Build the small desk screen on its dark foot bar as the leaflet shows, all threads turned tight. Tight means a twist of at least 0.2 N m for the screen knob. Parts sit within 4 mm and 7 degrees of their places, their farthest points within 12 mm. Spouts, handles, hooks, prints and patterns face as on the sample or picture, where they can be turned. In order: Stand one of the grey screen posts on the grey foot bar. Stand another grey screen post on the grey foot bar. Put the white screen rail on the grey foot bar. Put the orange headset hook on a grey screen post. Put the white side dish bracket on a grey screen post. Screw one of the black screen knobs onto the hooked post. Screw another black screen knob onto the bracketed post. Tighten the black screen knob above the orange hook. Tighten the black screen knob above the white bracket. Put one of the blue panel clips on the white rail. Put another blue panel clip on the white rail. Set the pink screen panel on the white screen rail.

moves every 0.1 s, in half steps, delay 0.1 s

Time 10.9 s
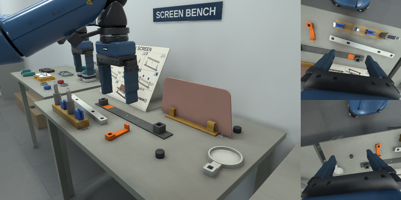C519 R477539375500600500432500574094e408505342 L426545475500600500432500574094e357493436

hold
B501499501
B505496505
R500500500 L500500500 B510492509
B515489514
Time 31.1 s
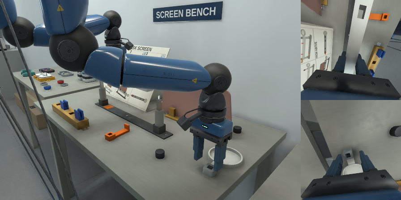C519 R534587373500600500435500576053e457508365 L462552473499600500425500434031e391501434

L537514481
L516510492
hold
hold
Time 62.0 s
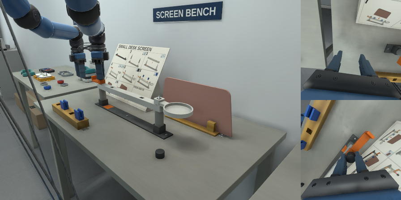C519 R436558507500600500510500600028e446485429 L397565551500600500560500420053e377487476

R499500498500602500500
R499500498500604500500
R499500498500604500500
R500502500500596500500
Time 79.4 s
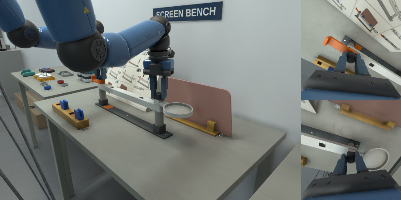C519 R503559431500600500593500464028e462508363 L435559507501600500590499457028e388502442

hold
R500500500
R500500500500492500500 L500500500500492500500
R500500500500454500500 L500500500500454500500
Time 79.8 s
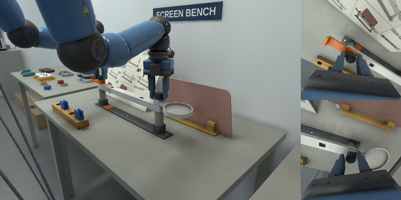C519 R503559430500600500593500464038e462508363 L436559507501600500590499457037e388502442

R500498500500414500500 L500498500500414500500
R500498500500396500500 L500498500500396500500
R500500500500394500500 L499500499499392501500
R500500500500394500500 L499500499499392501500
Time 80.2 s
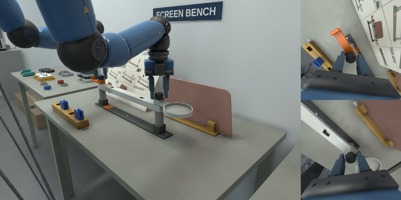C519 R503559431500600500598500518038e462508363 L436559507501600500599499510037e388502442

R500498500500392500500 L500498500500392500500
R500498500500392500500 L500498500500392500500
R499500499501392501500 L500500500499394501500
R499500499501392501500 L500500500499394501500
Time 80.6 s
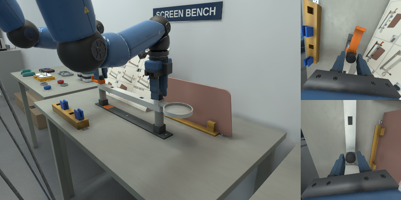C519 R503559431500600500554500584038e462508363 L436559507501600500560500580037e388502442

R500500500500392500500 L500498500500392500500
R500500500500392500500 L500498500500392500500
R500498500500394500500 L500500500500392500500
R500498500500394500500 L500500500500392500500
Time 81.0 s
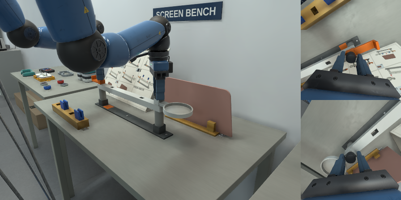C519 R503559431500600500475500597038e462508363 L436559507501600500483500598037e388502442

R500500500500392500500 L500500497500394500500
R500500500500392500500 L500500497499394501500
R500498500501392499500 L500500500499392501500
R500498500500392500500 L500498500500392500500
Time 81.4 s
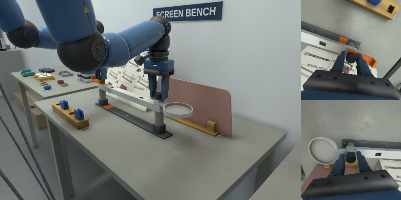C519 R503559431500600500412500548038e462508363 L436559507500600500416500554037e388502442

R499500499500392500500 L500498500500392500500
R500500500500394500500 L500500500500392500500
R500500500500394500500 L500500500500392500500
R500498500500392500500 L500500500500394500500
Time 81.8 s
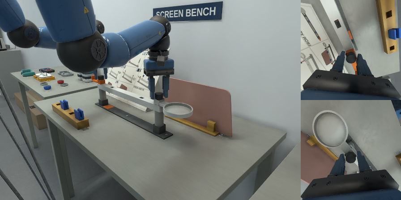C519 R503559431500600500405500468038e462508363 L436559507500600500403500475037e389502443

R500498500500392500500 L500498500500394500500
R500500500501392499500 L500498500500392500500
R499500499501394499500 L499498499500392500500
R499500499500394500500 L499500499500392500500
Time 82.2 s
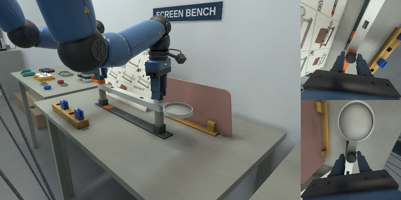C519 R503559431500600500459500409038e462508363 L436559507500600500452500412037e389502443

R500498500500392500500 L500500500500392500500
R500498500500392500500 L500500500500394500500
R501500499500400500500 L500498500500402500500
R500500500500438500500 L500500500500438500500
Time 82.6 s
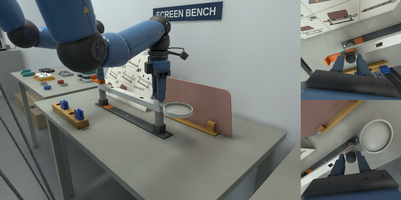C519 R503558431500600500539500408038e462508363 L436559507500600500532500405037e389502443

L500500500500478500500
hold
R500500500500500500500
hold
R501498499500500500480 L500498500500500500481
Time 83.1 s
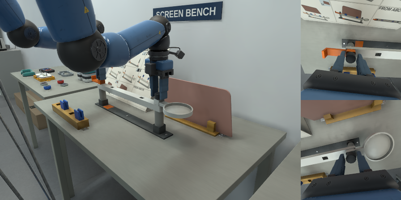C519 R503559431500600500563500422038e462508363 L436559507500600500557500418037e389502443

hold
R500500500
hold
hold
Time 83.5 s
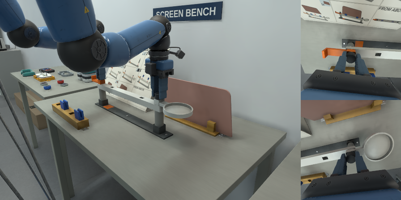C519 R504558431500600500563500422028e462508363 L436559507500600500557500418028e389502443

hold
R499500499500508500500 L499500499500508500500
R499500499500546500500 L499500499500546500500
R500502500500586500500 L500502500500586500500
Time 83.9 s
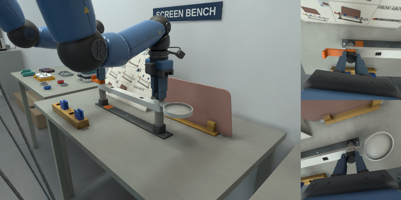C519 R504558431500600500557500418028e462508363 L436559507500600500551500414028e389502443

R500502500500604500500 L500502500500604500500
R500502500500606500500 L500502500500608500500
R500502500500608500500 L500502500500608500500
R499502501500608500500 L500502500500608500500
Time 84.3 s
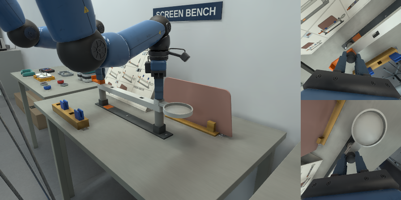C519 R504558430500600500493500400028e462508363 L436559507500600500485500401028e389502443

R499502501500608500500 L500502500501608499500
R499502501500608500500 L500502500501608499500
R499502501500608500500 L500502500500608500500
R500502503500606500500 L500502500500606500500
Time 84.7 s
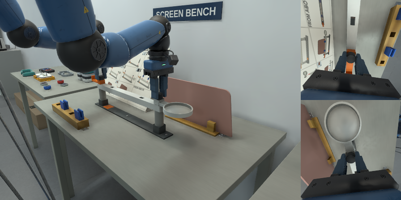C519 R503559430500600500416500446028e462508363 L435559507500600500412500453028e389502442

R501502501500606500500 L500502500499606499500
R501502501500608500500 L501502501499608499500
R500502500501608499500 L501502501500608500500
R501502501501608499500 L500502500500608500500
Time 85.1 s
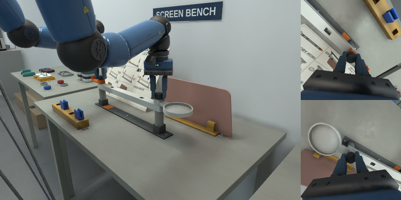C519 R503559430500600500403500525028e462508363 L435559507500600500405500532028e389502443

R501502501500608500500 L500502500499608499500
R501502501500608500500 L500502500499608499500
R501502501500608500500 L501502499500608500500
R501502501500608500500 L501502499500608500500
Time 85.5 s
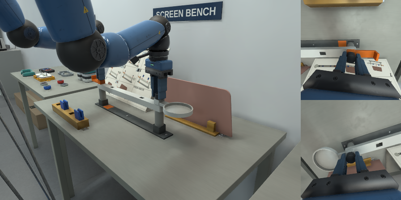C519 R503559430500600500452500588028e462508363 L435559507500600500459500591028e389502442

R501502501500608500500 L501502499499608499500
R503502500500606500500 L500502500499606499500
R501502499500606500500 L501502499500608500500
R501502499500608500500 L501502499500608500500
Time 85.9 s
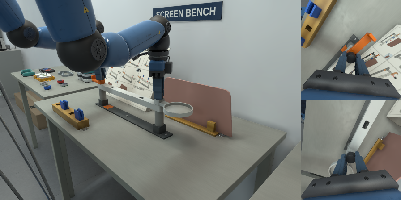C519 R503559431500600500531500595028e462508363 L435559507500600500539499592028e388502442

R501502499500608500500 L501502499500608500500
R501502499500608500500 L501502499500608500500
R501502499500608500500 L501502499500608500500
R501502499500608500500 L501502499500610500500
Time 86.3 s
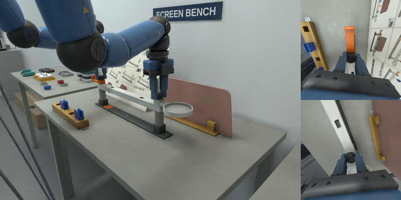C519 R503559431500600500591500541028e462508363 L435559507501600500594499535028e388502442

R501502499500608500500 L501502499500612500500
R500502500500600500500 L501502499500604500500
R500502500500562500500 L501502499500566500500
R500502500500522500500 L501502499500528500500
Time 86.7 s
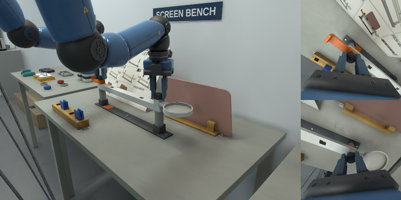C519 R503559431500600500595500468028e462508363 L435559507500600500593500463029e389502443

hold
hold
R500502500500498500510 L500502500500504500518
hold
hold
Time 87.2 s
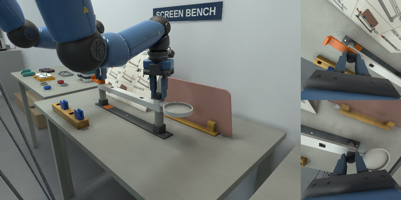C519 R503559431500600500593500464028e462508363 L435559507500600500591500458028e389502442

hold
hold
R500498500500500500500
R499498499500492500500 L500494500
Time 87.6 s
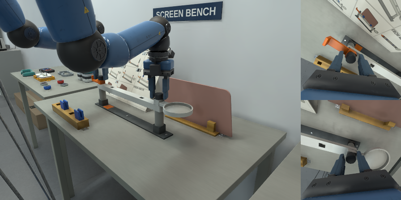C519 R503559431500600500593500464038e462508363 L436559507500600500590500457046e389502442

R500498500500454500500 L500480500500498500500
R500500500500414500500 L496464498500492500500
R500500500500396500500 L475450496500482500500
R499500499500392500500 L452446493500472500500
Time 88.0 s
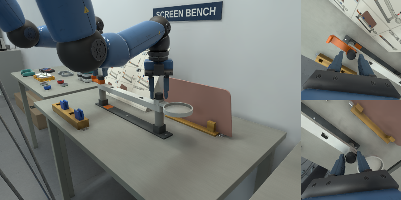C519 R503559431500600500600500507038e462508363 L435554507500600500592500461046e388502442

R499498499500392500500 L430464489500466500500
R499498499500392500500 L414490487500464500500
R500498500500394500500 L408514487500464500500
R500500500500394500500 L413530489499464501500
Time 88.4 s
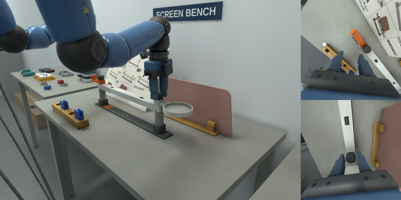C519 R503559430500600500562500578038e462508363 L418548505501600501599499486046e381506437

R500500500500392500500 L421540489499466501500
R500500500500392500500 L434544491500470500500
R500500500500392500500 L453538494500476500500
R500500500500394500500 L475530496499484501500
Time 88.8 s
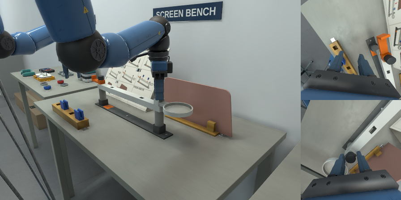C519 R503559431500600500485500599038e462508363 L402557503501600500599499511046e373509430

R500500500500394500500 L490516498501492501500
R500500500500392500500 L497504500501498501500
R501498499500392500500 L500500500
R501498499500392500500
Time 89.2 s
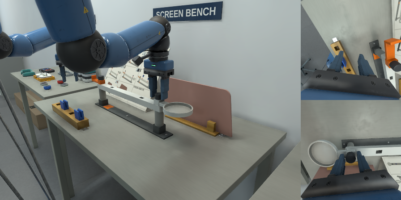C519 R503559431500600500417500556038e462508363 L400560502500600500599500516046e372509428

R500500500500392500500
R500500500499394499500
R500500500499394499500
R500500500500392500500
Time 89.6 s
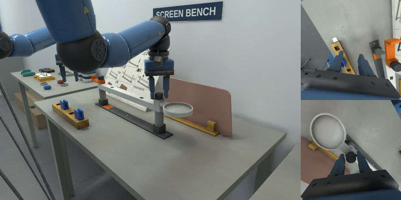C519 R504559430500600500402500478038e462508363 L400560502500600500599500516046e372509428

R500498500500392500500
R500498500500392500500
R499500499500392500500
R499500499500394500500
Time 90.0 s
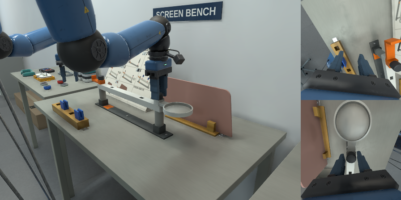C519 R504559431500600500450500413038e462508363 L400560502500600500599500516046e372509428

R500500500500392500500
R500500500500392500500
R500498500500394500500
R500498500500400500500
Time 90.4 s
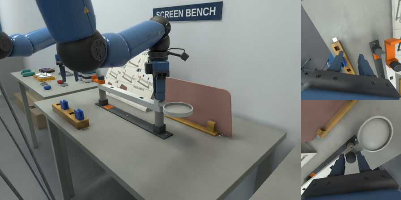C519 R503559430500600500529500404038e462508363 L400560502500600500599500516046e372509428

R500500500500438500500
R500500500500478500500
hold
hold
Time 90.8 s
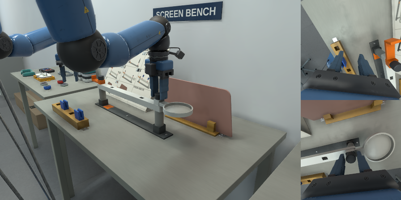C519 R504559431500600500563500423038e462508363 L400560502500600500599500516046e372509428

R500500500500502500480
hold
hold
hold
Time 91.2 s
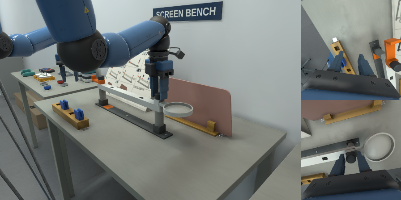C519 R504559431500600500563500422034e462508363 L400560502500600500599500516046e372509428

hold
hold
R499500499500506500500
R499500499500544500500
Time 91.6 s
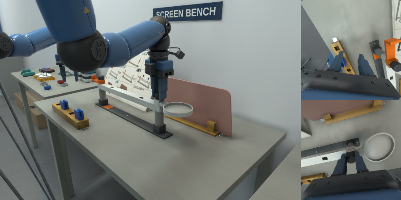C519 R504559431500600500562500422028e462508363 L400560502500600500599500516046e372509428

R499500499500584500500
R500500500500602500500
R500500500500604500500
R500500500500604500500
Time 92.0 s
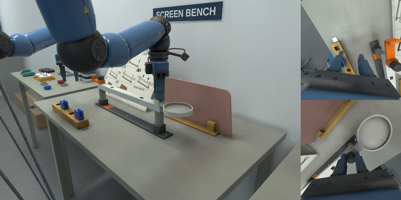C519 R504559430500600500505500400028e462508363 L400560502500600500599500516046e372509428

R499500501500604500500
R499500501500606500500
R499500501500604500500
R499500501500604500500
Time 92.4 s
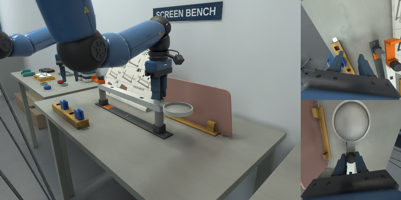C519 R504559430500600500432500427028e462508363 L400560502500600500599500516046e372509428

R499500501500606500500
R499500501500604500500
R501500501500604500500
R501500501500604500500
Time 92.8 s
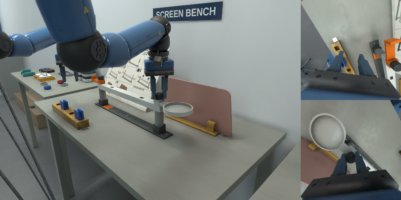C519 R503559430500600500400500498028e462508363 L400560502500600500599500516046e372509428

R500500500501606499500
R500500500501604499500
R501500501500604500500
R501500501500606500500
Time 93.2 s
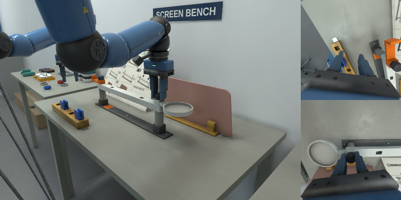C519 R503559430500600500429500570028e462508363 L400560502500600500599500516046e372509428

R500500500500606500500
R500500500500604500500
R500500500500604500500
R501500499500604500500
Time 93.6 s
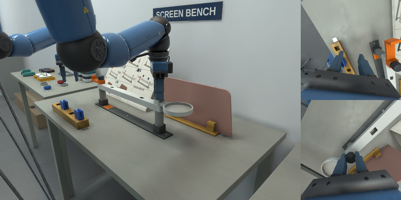C519 R503559431500600500501500600028e462508363 L400560502500600500599500516046e372509428

R501500499500604500500
R501500499500604500500
R501500499500606500500
R501500499500606500500
